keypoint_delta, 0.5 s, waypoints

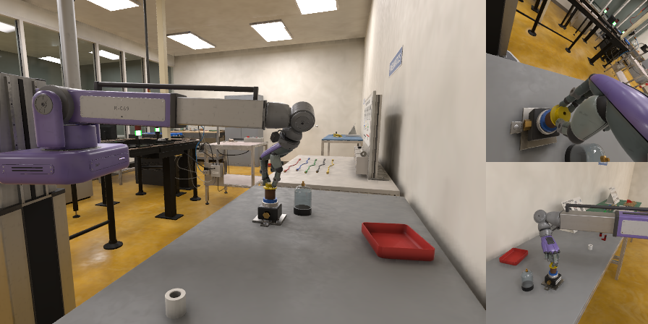R 84 190 866, 0 100 0, -59 0 81, 19, tips 15 30 121, 24 64 123, 5 64 122, -8 29 64, -17 31 57. Base. Camera 312, 0 14 99, 100 1 0

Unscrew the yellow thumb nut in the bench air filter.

R500500501502499495498499504t500499500i500502499m500501500r500500499l501500501 B500500500
